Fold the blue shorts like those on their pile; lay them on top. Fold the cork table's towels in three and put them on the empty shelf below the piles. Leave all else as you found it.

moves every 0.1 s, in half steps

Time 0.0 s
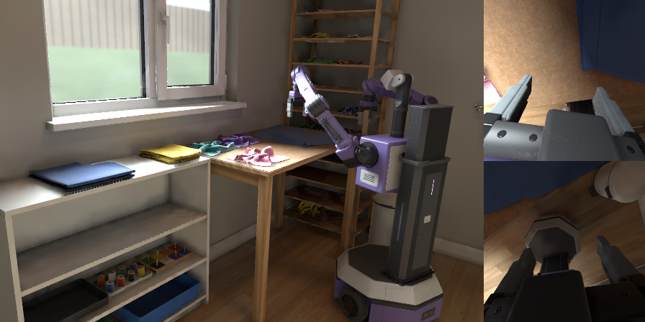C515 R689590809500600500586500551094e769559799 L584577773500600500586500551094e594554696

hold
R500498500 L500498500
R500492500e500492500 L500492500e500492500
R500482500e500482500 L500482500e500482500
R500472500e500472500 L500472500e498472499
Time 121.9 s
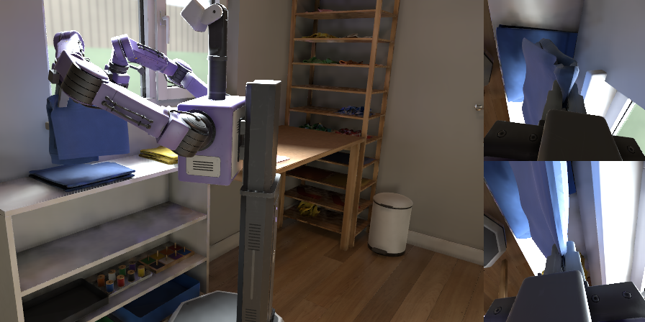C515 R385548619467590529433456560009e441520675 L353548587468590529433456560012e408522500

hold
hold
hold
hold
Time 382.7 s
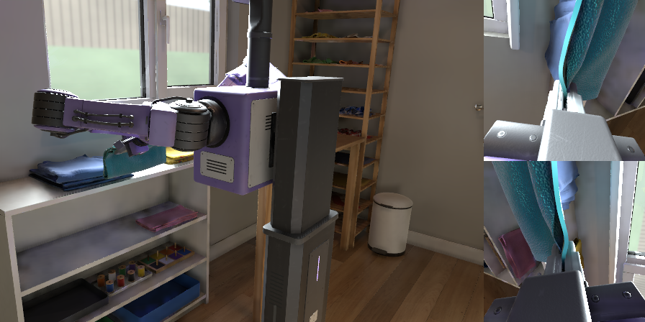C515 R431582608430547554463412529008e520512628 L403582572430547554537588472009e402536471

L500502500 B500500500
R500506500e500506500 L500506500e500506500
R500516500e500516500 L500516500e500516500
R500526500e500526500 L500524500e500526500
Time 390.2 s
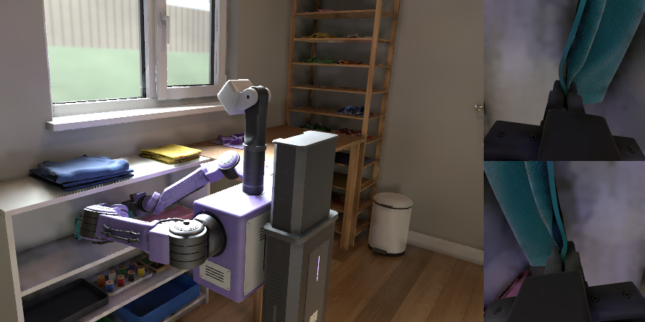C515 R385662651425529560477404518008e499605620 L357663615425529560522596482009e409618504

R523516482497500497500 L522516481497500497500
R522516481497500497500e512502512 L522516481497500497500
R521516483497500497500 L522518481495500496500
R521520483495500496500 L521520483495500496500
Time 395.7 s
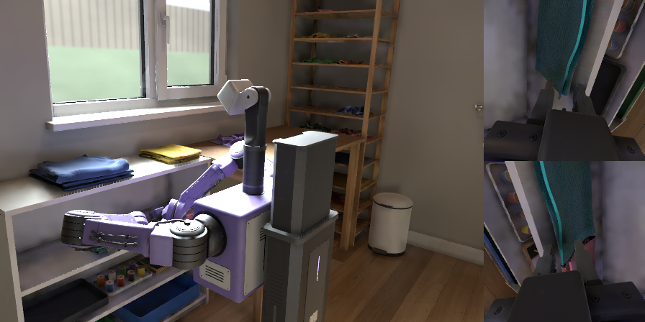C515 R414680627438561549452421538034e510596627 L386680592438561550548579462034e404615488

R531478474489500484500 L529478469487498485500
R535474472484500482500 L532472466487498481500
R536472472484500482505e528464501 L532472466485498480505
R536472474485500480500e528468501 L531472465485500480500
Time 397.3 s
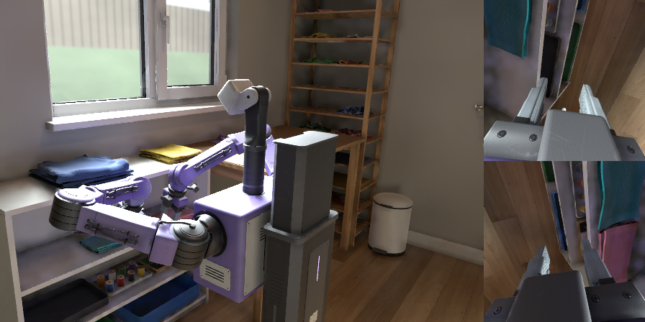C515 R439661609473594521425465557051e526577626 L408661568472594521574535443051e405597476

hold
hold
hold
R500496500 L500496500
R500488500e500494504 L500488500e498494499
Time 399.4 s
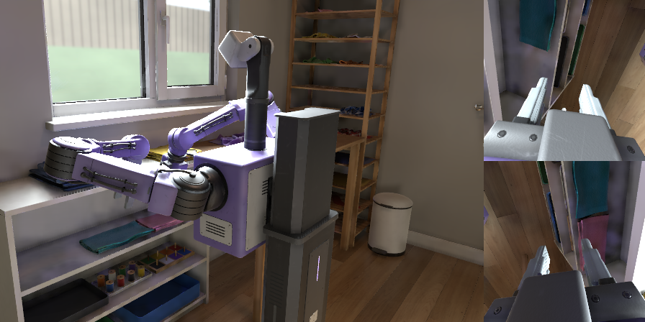C515 R439626609473594521425466557051e526544626 L407626568473594521574534442051e405563476

R500450500e500450500 L500450500e500450500
R500452500e498452499 L500452500e500452500
R500450500e500452500 L500452500e500452500
R500454500e500452500 L500454500e500452500
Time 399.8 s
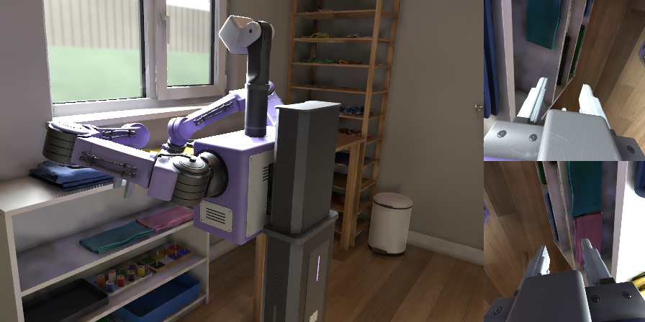C515 R439617609473594521425466557051e526535626 L407617568473594521574534442051e405554476

R500452500e500452500 L500452500e500452500
R501452498e500452500 L500452500e500452500
R501452498e500452500 L500452500e500452500
R500454500e500452500 L501454498e500452500
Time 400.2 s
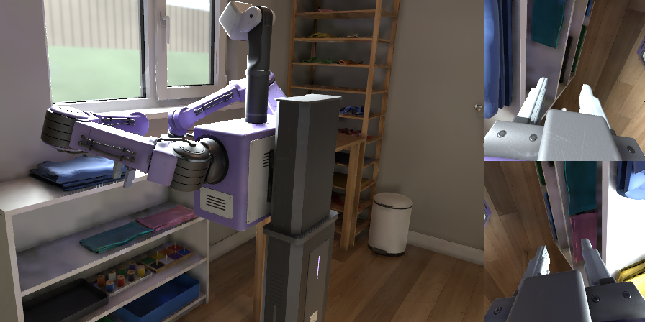C515 R439608609473594521425466557051e526526626 L407608568473594521574534442051e405545476

R500452500e500452500 L501452498e500452500
R500452500e500452500 L500452500e500452500
R500450500e500452500 L500450500e500452500
R500454500e500452500 L500452500e499452502
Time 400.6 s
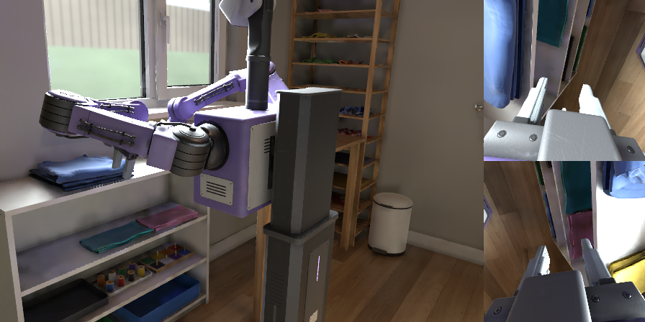C515 R439599609473594521425466557051e526517626 L407599568473594521574534442051e405536476

R500454500e500452500 L500452500e500452500
R500456500e497454501 L500456500e499454502
R500462500e497456503 L500464500e499458502
R500472500e497466501 L500472500e499468502
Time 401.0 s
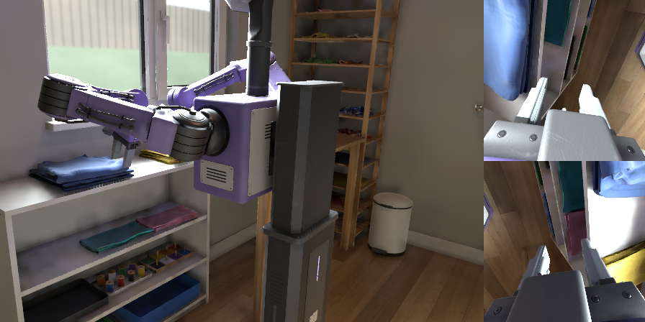C515 R439591609473594521425465557051e526509627 L407591568473594521574534442051e404528476

R500482500e497478501 L500482500e499480502
hold
R500496500
hold
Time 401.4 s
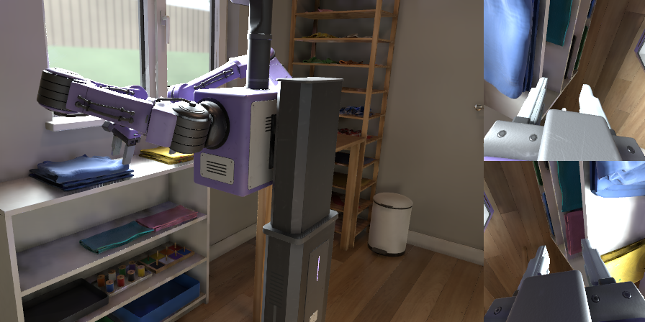C515 R439589609473594521425466557051e526506627 L407589568473594521574534442051e404525476

hold
hold
B500500498
B500500494
B501500487
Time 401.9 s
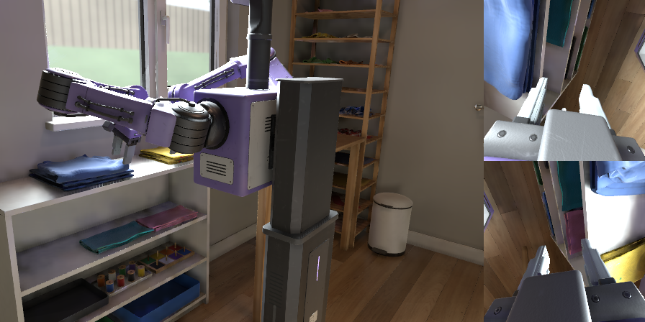C515 R440589610473594521426466558051e526506627 L408589569474594521574534442051e404525476

B501500480
L501500503 B501500473
R502500501 B501500467
R504498502500502500500 B502500461
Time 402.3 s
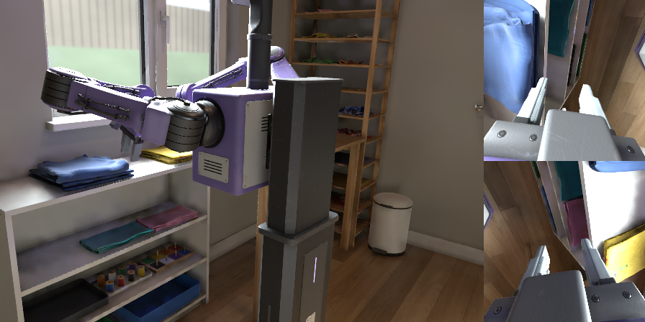C515 R448589617475594524431466564051e535506627 L413589580475594523569534436051e402525486

B502500455
L502500501 B502500449
B502500444
B502500440
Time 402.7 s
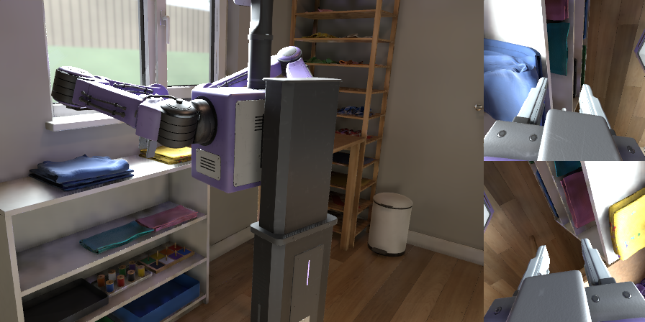C515 R465589629479594527442466574051e551506625 L425589597479594527558534426051e399525505

L502498501 B502500435
B503500430
B503500426
R502500501 B503500423
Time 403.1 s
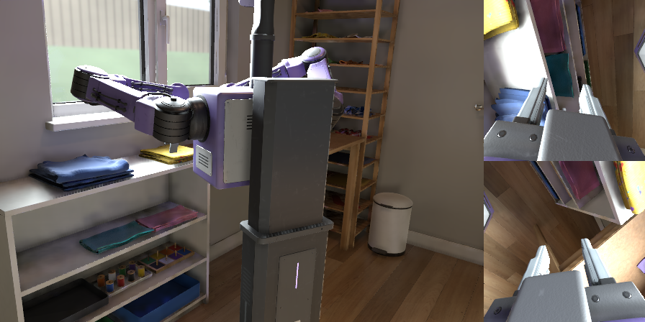C515 R490589640485594531459466584051e573506618 L444589617485594531541534416051e400525531

B503500420
B504500418
B504500416
L502500501 B504500414
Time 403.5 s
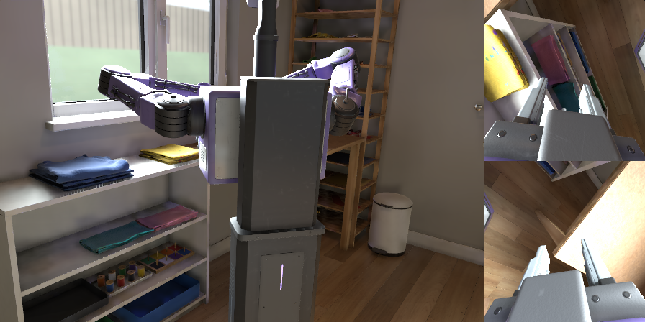C515 R522589646493594534480466592051e597506605 L471589635493594533520534408051e408525562

B503500412
B503500412
B503500412
B504500412
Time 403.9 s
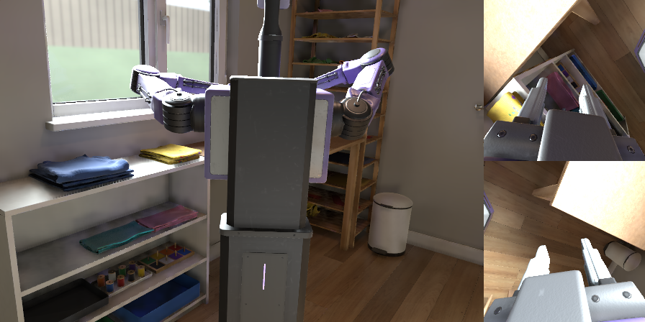C515 R556589643502594534504466594051e617506585 L504589645502594534496534406051e424525591

B504500413
B504500415
B503500417
B503500419
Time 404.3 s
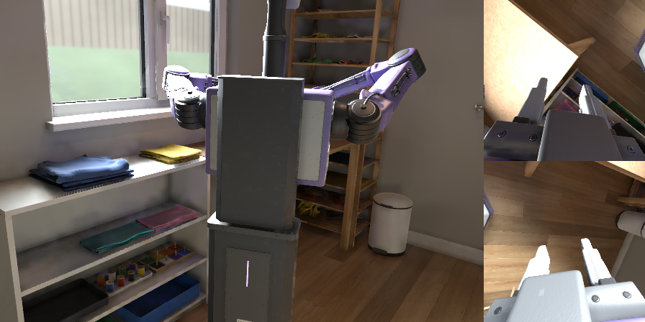C515 R587589633510594533527466590051e632506561 L538589648510594532473534410051e447525615

B503500422
L498498499 B503500426
B503500430
B503500434
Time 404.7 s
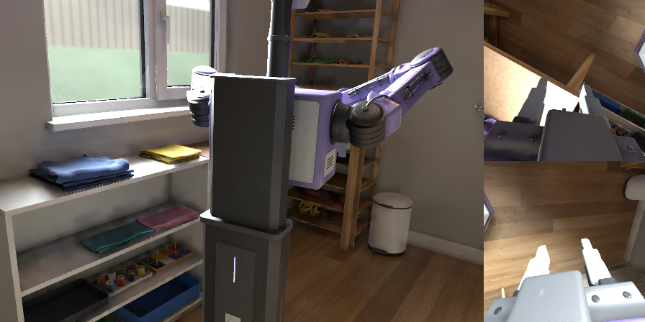C515 R611589618517594530546466582051e640506537 L566589643517594529454534418051e471525631

B503500439
B503500444
B502500450
L497500501 B502500455
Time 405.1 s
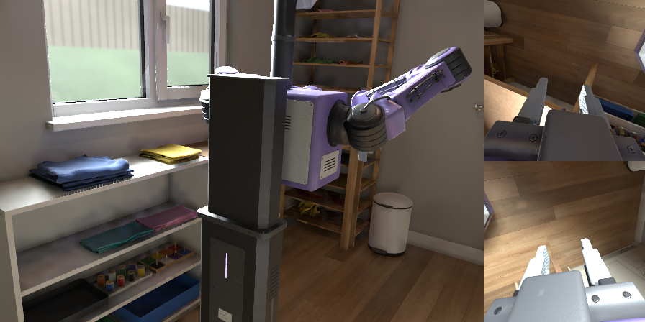C515 R626589603522594527558466574051e642506518 L586589635521594526441534426051e491525639

B502500461
R497500501 B502500467
B501500473
B501500480
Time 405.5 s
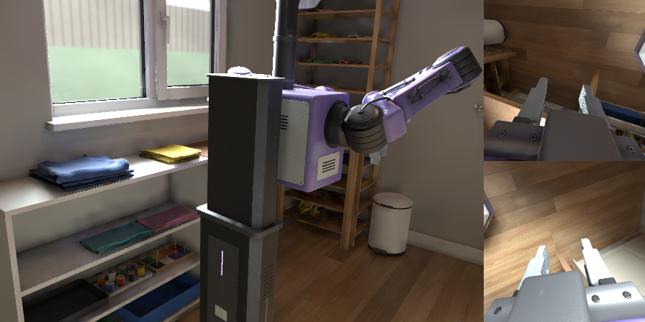C515 R634589594524594525565466568051e642506507 L597589630524594524435534432051e504525643

B500500487
R499498502 L497500501 B500500493
B502500498
B507500500
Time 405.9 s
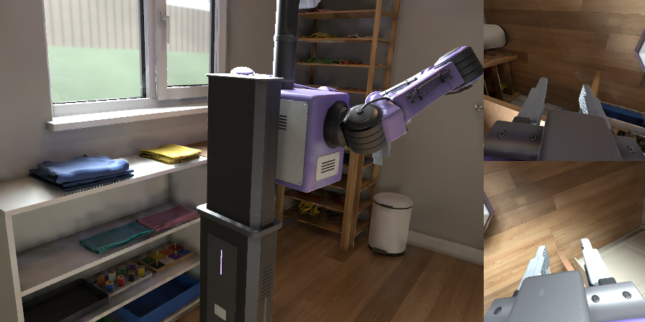C515 R635589593525594524566465567051e642506504 L599589629524594524434534433051e507525643

B513500501
B520500500
B527500500
B534500499
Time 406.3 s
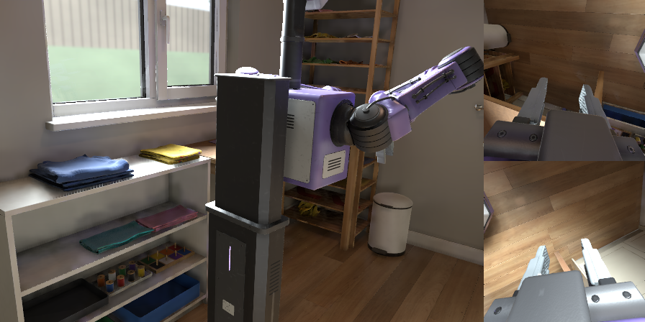C515 R642589600525594524566465567051e647506510 L605589636524594524434534433051e512525649

B539500499
B545500500
B550500500
B555500500
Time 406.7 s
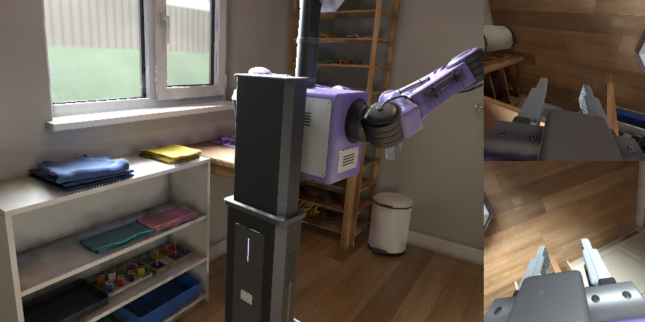C515 R655589614525594524566465567051e660506523 L619589650524594524434534433051e525525662

B559500500
B564500500
B567500500
B570500501
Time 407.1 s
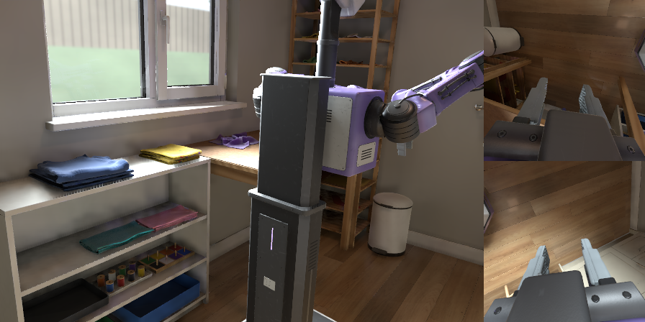C515 R675589633525594524566466567051e679506542 L638589669524594524434534433051e544525681

B572500501
B574500501
B575500501
B575500501
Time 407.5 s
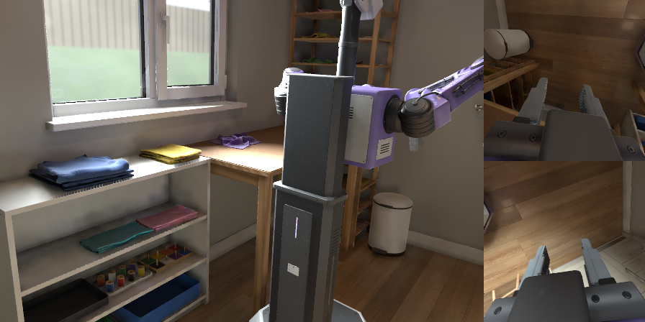C515 R696589656524594524566466567051e701506565 L660589692524594524434534433051e565525703

B575500500
R498500499 B574500500
B573500501
B571500501
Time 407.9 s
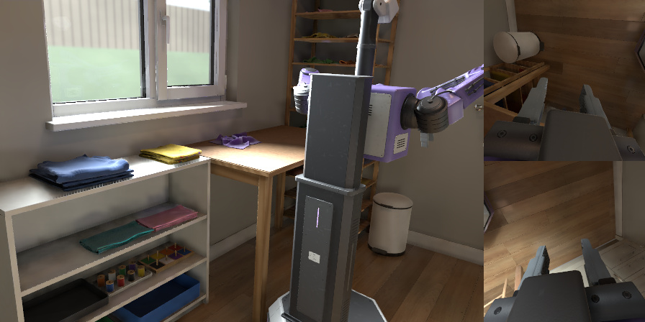C515 R718589679524594524566466567051e723506587 L681589714524594524434534433051e587525725

B568500501
B565500500
B561500500
B557500500
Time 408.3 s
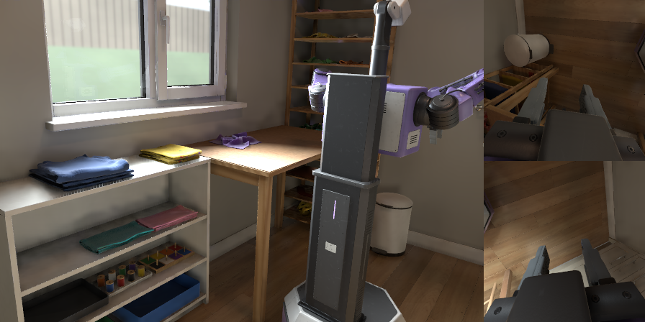C515 R737589698524594524566466567051e742506607 L700589734524594524434534433051e606525745

B552500501
B547500501
B541500501
B535500500
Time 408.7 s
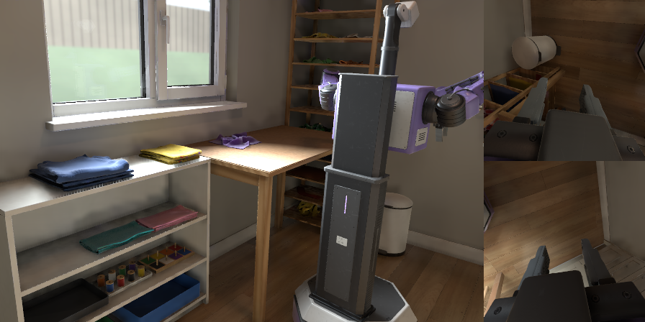C515 R750589712524594524566466567051e756506622 L713589748524594524434534433051e620525760

B529500500
B523500500
B516500500
B509500500
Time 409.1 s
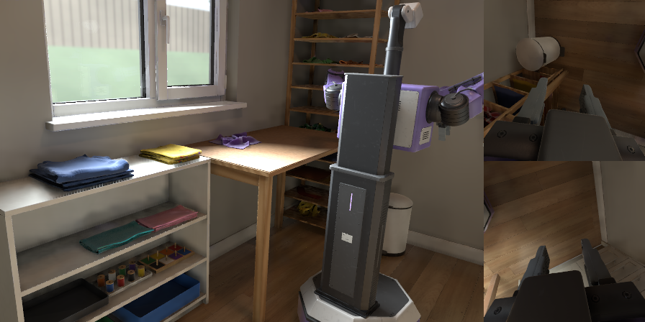C515 R757589718524594524566466567051e763506630 L720589754524594524434534433051e627525767

B503500501
B501500505
B501500511
B503500518
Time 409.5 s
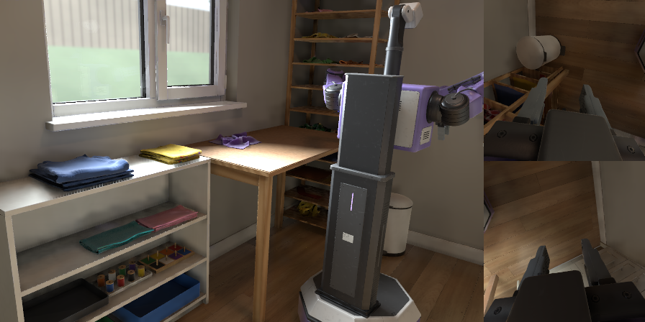C515 R755589720524594525564465568051e764506632 L718589755523594525436534432051e627525768

B504500524
L498500504 B505500530
R499500502500498500500 B506500536
B508500541
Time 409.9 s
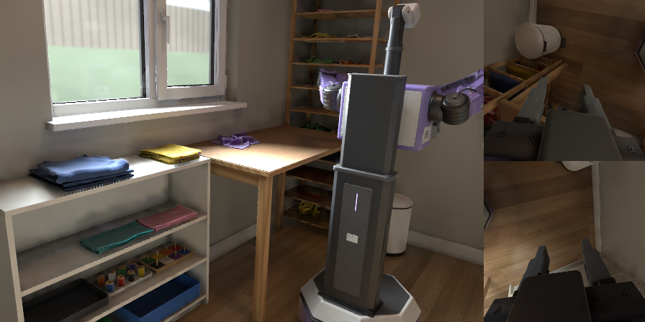C515 R749589732521594527557466574051e766506643 L708589764521594527442534426051e617525767

L500500500500498500500 B508500547
R499500502 B509500552
B510501557
L497500501 B511501561
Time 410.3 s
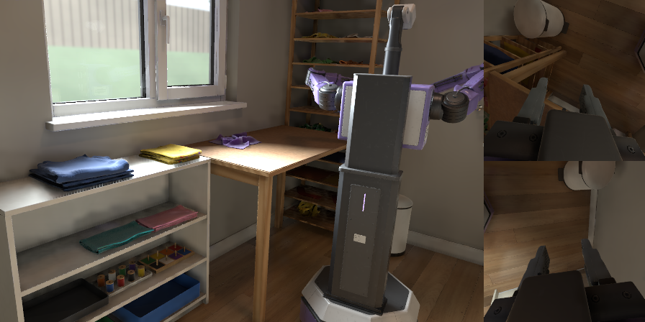C515 R736589750517594530545466583051e767506664 L691589775516594530455534417051e602525764

L497500501 B511501566
R499500502 B512501570
B513501574
B514501576
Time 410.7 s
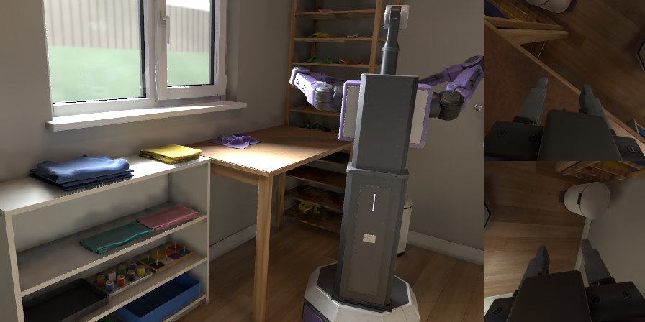C515 R715589771510594533526466590051e764506692 L666589785510594533474534410051e581525756

R498500499 B514501579
R498500499 L498500499 B515501582
B515501585
B515501586
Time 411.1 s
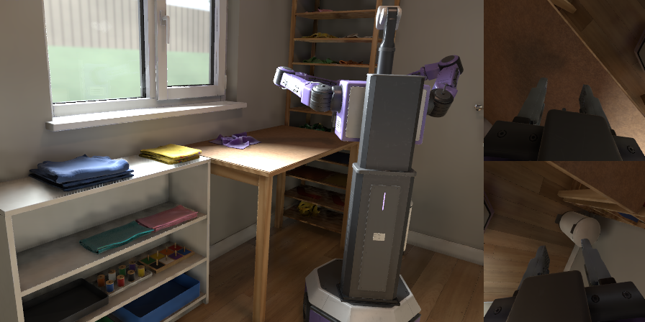C515 R686589788502594534504466594051e752506723 L635589790502594534496534406051e560525742

B515501587
B515501588
B515502588
B515502588
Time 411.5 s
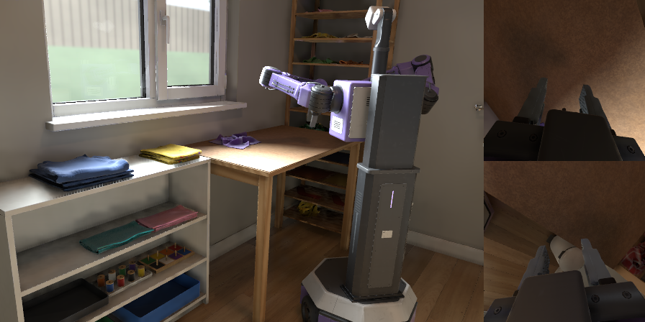C515 R651589798493594534479466592051e732506752 L601589787493594533521534408051e541525721

B516502586
B515502585
B515501583
B514501581
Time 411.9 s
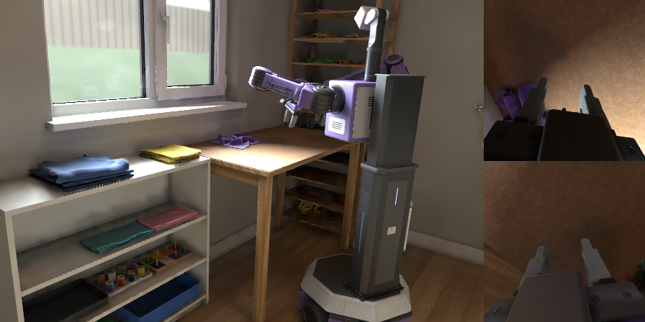C515 R616589800485594531457466584051e706506775 L570589776485594530543534416051e529525697

B514501579
B513501578
B513501574
B512501570
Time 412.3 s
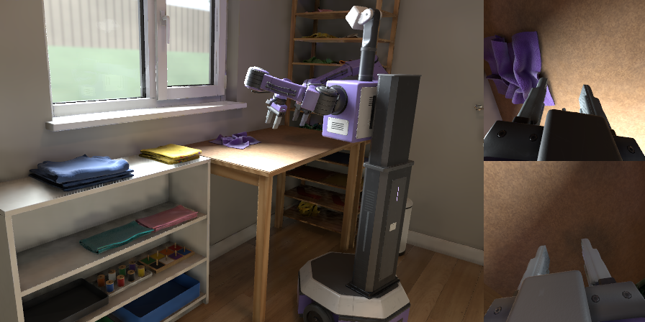C515 R585589793478594527440466572051e678506790 L546589760478594526560534428051e523525673

B512501566
B511501561
B510501556
B508501551
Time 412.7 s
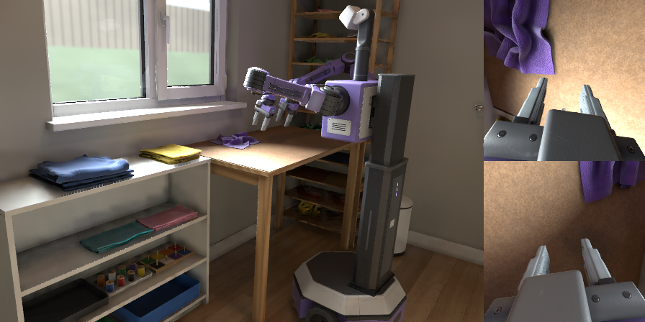C515 R563589783474594522428466560051e653506796 L530589744474594522572534440051e522525654

R502498501 L502498501 B508501546
B507501541
B506501535
B505501529
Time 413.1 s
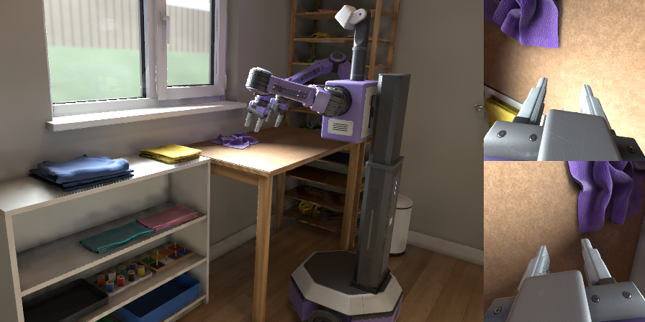C515 R549589775472594519421466552051e636506798 L521589732472594519579534448051e524525640

R502500501 L502500501 B504501523
B503501517
R504500502 L501500503 B502501511
hold
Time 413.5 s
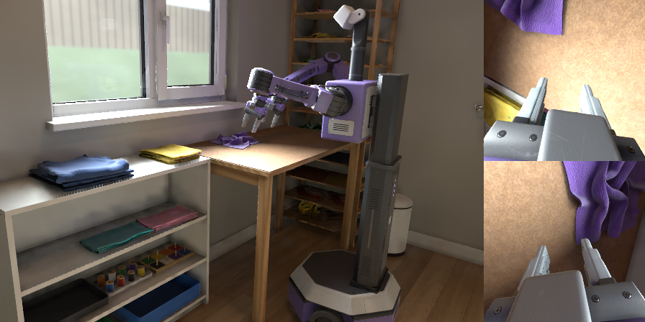C515 R544589771471594518419466548051e629506799 L518589727471594518581534452051e525525635

hold
hold
hold
hold
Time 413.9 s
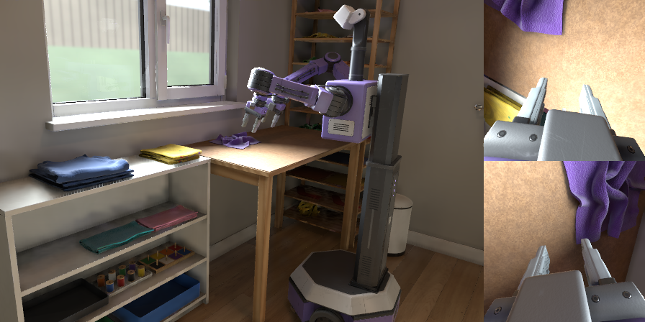C515 R545589771471594518419466548051e629506799 L518589727471594518581534452051e525525635

R494512513497502497500 L495512515497498497500 B500500500
R488524527494504493500 L491524529497498492500
R483534538493504490500 L488534541494496489500
R480536539493504490500 L488534543494496489500
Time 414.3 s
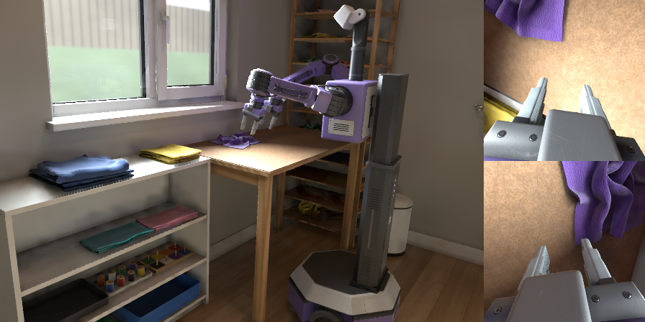C515 R542593776475596515419471551051e627508800 L516593733476596514583528453051e525526641

R482534536493504490500 L488532543493496490500
R482532536493504490500 L491532540495496491500
R484530537493504490500 L488532541496496489500
R484532537493504490500 L488534541496496489500e504530550
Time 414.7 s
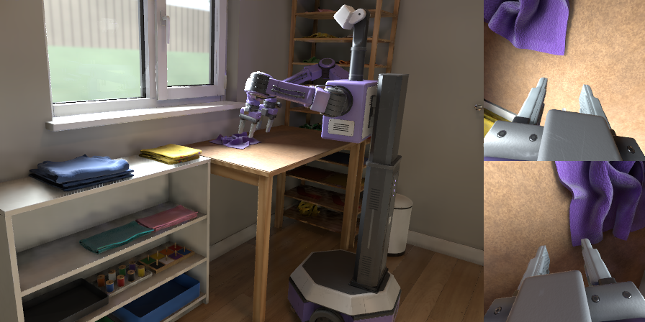C515 R539599783482598512419478554051e624514800 L514599740482598510586521454051e525529651

R484532537493504490500 L488532543494496489500e508530552
R482534536493506490500 L488532541493496490500e511532555
R482532536493506490500 L488532541495496491500
R484532537493504490500 L488532541495496491500
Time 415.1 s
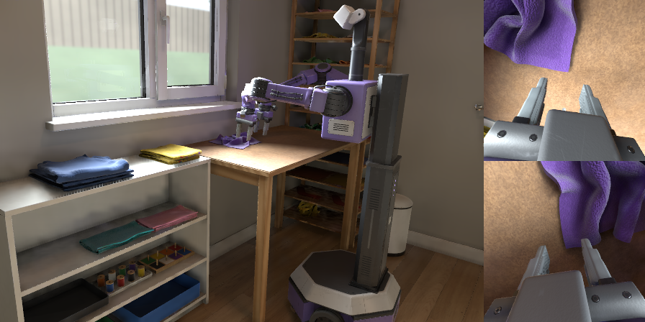C515 R535606790489599508419486557051e619520800 L512606748488599506589513455051e527535662

R482532536493504490500 L488532541496496489500
R483530534493504490500 L489530539496496489500
R488520523 L493520525
L497508512499500497500
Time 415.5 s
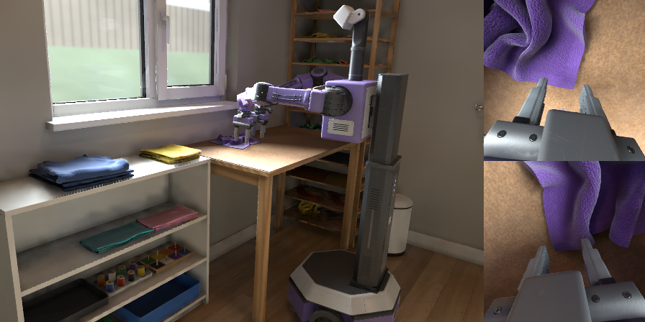C515 R533611795494600504420493559051e615526799 L510611754494600503590507457051e531540672

R499500502500500500500
R501498498
L500500500
R500504500 L499504502
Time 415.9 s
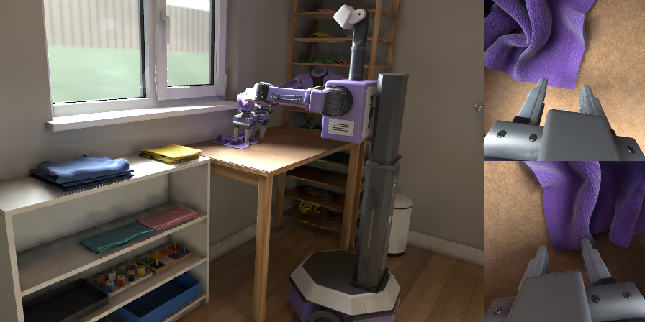C515 R533611795494600504420493559051e614526799 L510610754494600503590507457051e531540672

R500512500 L499514502
R501524498500498500500e497518503 L500524500
R499532497 L500532500
R499534497500498500500 L499534502
